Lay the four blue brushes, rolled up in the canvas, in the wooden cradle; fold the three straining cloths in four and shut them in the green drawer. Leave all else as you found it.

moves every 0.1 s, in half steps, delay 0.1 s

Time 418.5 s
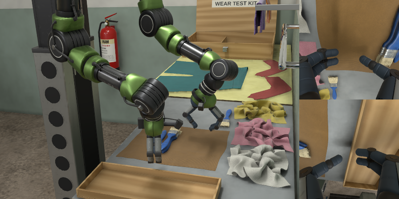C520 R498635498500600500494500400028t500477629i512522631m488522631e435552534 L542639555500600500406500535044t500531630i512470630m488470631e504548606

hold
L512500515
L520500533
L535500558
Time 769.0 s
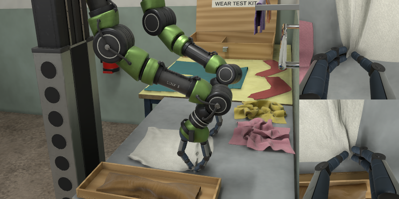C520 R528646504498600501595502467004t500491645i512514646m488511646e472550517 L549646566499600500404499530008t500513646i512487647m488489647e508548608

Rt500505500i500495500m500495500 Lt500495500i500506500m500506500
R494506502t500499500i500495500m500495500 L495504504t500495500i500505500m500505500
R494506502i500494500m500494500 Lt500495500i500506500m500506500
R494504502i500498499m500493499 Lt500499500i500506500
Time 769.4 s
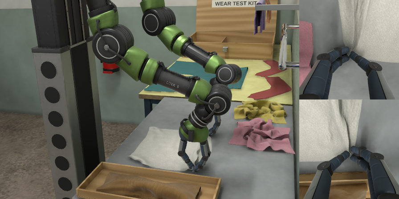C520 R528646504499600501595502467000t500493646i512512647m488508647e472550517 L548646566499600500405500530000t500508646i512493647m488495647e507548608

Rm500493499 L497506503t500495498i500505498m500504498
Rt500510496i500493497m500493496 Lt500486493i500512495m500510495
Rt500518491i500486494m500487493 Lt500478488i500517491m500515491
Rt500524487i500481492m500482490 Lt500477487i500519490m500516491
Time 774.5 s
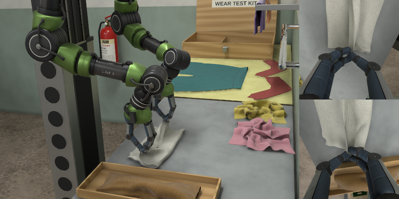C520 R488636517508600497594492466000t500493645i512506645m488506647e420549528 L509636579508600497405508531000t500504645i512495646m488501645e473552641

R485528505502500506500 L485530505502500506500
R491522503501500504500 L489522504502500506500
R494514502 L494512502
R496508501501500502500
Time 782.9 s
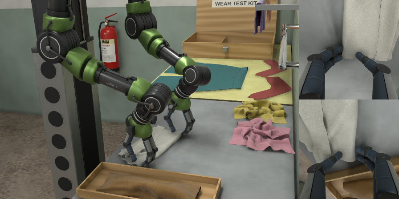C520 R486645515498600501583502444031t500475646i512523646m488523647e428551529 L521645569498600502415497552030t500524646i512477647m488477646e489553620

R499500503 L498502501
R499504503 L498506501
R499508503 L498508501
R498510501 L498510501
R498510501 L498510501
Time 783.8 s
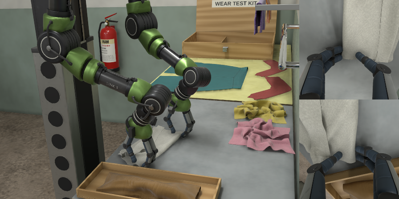C520 R486646515498600501583502444031t500475645i512523646m488523646e429551529 L521646569498600502415497552030t500524645i512477646m488477646e490552619

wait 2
Rt500505500i500496500m500496500 Lt500496500i500505500m500504500
R500506500 L500506500500500500500
R500504500 L500504500t500499500m500504500
Rt500504501i500496501m500496501 Lt500502500i500504500m500504500
R500502500t500504501 L502502499i500504500m500504500
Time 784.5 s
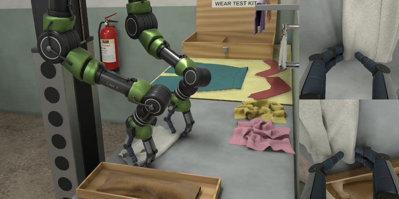C520 R486646515498600501583502444024t500479645i512520646m488520646e429551529 L521646569497600502415497552025t500522645i512480646m488480646e490552619

R500504500t500505500i500496500m500496500 Li500504500m500504500
R500504500t500506500i500495500m500495500 L500504500i500504500m500504500
Rt500506500i500495500m500495500 L500504500i500504500m500504500
R501502497t500505500i500495500m500495500 Lt500501500i500504500m500504500
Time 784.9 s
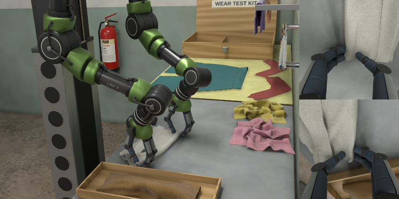C520 R486646515498600501583503444016t500483646i512517647m488517647e429551529 L522646568497600502415497552023t500524645i512484646m488484646e490552618

Rt500506500i500495500m500495500 L502504499i500504500m500504500
R501504497t500506500i500494500m500495500 Lt500501501i500504500m500505500
R502504499t500506500i500494500m500495500 Lt500502501i500504500
R502504499t500506500i500494500m500494500 L501504502i500504500m500505500
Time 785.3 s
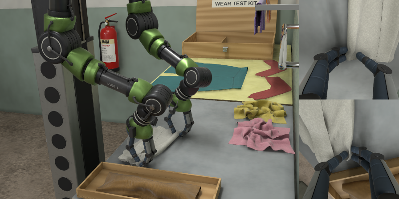C520 R486646515498600501583503444005t500490646i512512647m488511647e430551529 L522646568497600502415497552020t500525645i512489646m488488646e491552618

R502504499t500501500i500493500m500494500 L501504502i500505500m500505500
Rt500500499i500493499m500493499 Li500505500m500505500
Ri500491499m500492499 L500504500i500505500m500505500
R500504500t500507497i500494497m500495497 Li500505500m500505500
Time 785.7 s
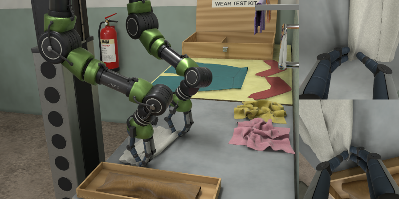C520 R487646515498600501583502444001t500490647i512508648m488507648e430551529 L522646568497600502415497552016t500526645i512494647m488493647e491552618

Rt500516493i500489494m500490494 Li500505500m500506500
Rt500524488i500483491m500484491 Lt500495499i500503498m500504498
Rt500525487i500481490m500483491 Lt500486496i500508495m500509495
Lt500478492i500514492m500515491
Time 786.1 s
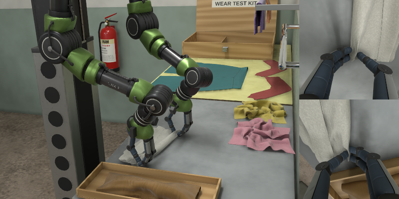C520 R487646515498600501583503444000t500491646i512506647m488505646e430551529 L522646568497600502415497552012t500527645i512499646m488497647e491552618

Lt500479492i500514493m500515492
hold
hold
R498494501499500496500 L499494503499500498500
R498484501498500494500 L497486503499498496500
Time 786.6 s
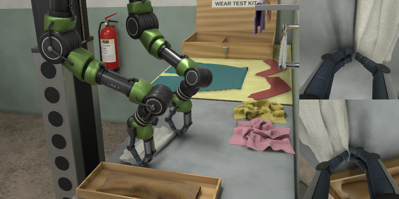C520 R487646515498600501583503444000t500492645i512506647m488505646e430551529 L522647568497600502415497552000t500519643i512503644m488502644e491552618

R498472501495500493500 L495474504497498492500
R496462501495500491500 L491464505494498489500
R492458503494496487500 L486458507494498487500
R491458503493494486500 L482458508493496486500
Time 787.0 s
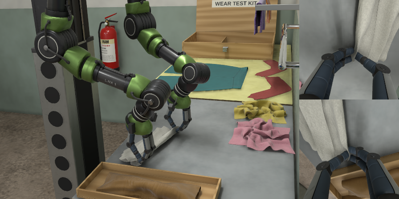C520 R487642515502600500583498444000t500492645i512506647m488505646e427550530 L522643568501600500414501551000t500519643i512503644m488502644e488553621

R489460504492490484500 L477458512493492486500
R488462502493488486500 L475460513492490484500
R490466501493488486500 L475464513495490485500
R490470501494490487500 L478468510495492487500
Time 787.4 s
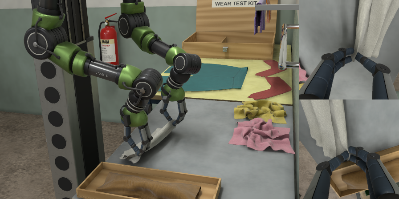C520 R485636515510599496585489449000t500492645i512506647m488505646e419548532 L519636570510599496413510547000t500519643i512503644m488502644e482553629

R492476503496492489500 L482476508496494489500
R494482502497494492500i500482491 L487482506495494493500
R496488501498496494500 L491488505
hold
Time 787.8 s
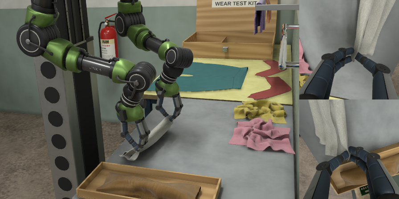C520 R484632515516599494586483453000t500492645i512506647m488505646e413546533 L516632571516599495412516544000t500519643i512503644m488502644e478553636

L498498501499500498500
hold
hold
hold
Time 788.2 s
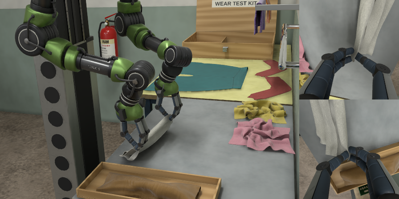C520 R484631515517598494587482453000t500492645i512506647m488505646e412545533 L516632571516598494412517543000t500519643i512503644m488502644e477552637

R494490502497498499500 L491490503499498498500
R490478501497494497500 L483476506499496496500
R482460504496490495500 L472460510496494495500
R478448503495488493500 L464448512495492491500
R474442505493486492500 L457440515493490492500
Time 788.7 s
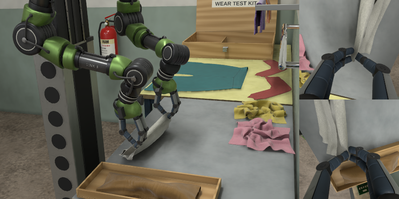C520 R483629515518598493587481456000t500492645i512506647m488505646e409544534 L514629571518598494411519542000t500519643i512503644m488502644e476552639

R472438505492486490500 L455438516492488490500
R470438506492486490500 L453438516492488490500
R470440506493486492500 L453440516494488489500t500483494
R468444507493490492500 L449442518495492491500
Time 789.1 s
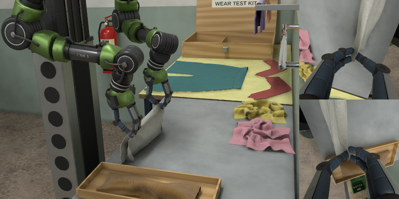C520 R479619516524597492589475463000t500492645i512506647m488505646e401540535 L507619574524597492410525536000t500519643i512503644m488502644e473550649

R467446509495492493500 L445446519495494493500t500484494i500512494m500511495
R463450511495496493500 L443450520495498493500
R462452511497498492500 L441454520
R463458511 L443458520498500494500t500484493i500513493m500511494
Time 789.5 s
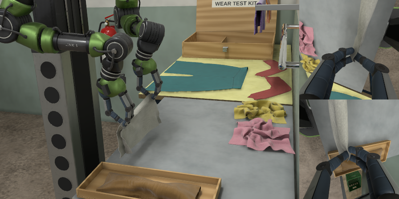C520 R474610517528595490590470468000t500492645i512506647m488505646e392534534 L499610576529595490410531531000t500517643i512503644m488505643e474547659

R465464510498500494500 L449464518499500496500
R473472507 L458470514499500496500
R479478505 L470478511
R488486502499500498500
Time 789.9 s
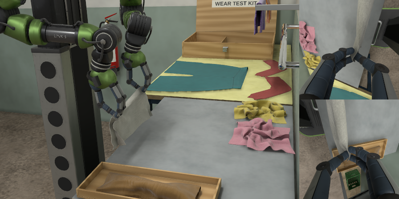C520 R469604519531594489589467469000t500492645i512506647m488505646e384528533 L490604579532594489411534531000t500517643i512503644m488505643e479545665

L492494503
hold
hold
hold
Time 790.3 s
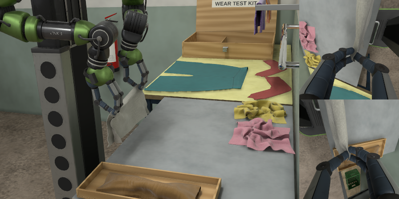C520 R467602519532594489589466469000t500492645i512506647m488505646e382526533 L488603580532594489411534531000t500517643i512503644m488505643e481545666

hold
hold
hold
hold
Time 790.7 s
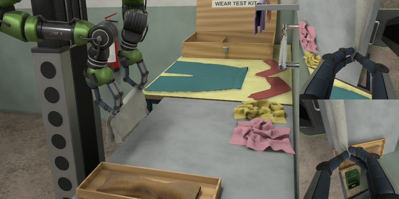C520 R467602519532594489589466469000t500492645i512506647m488505646e382525533 L488603580532594489411534531000t500517643i512503644m488505643e481545666

hold
hold
hold
hold
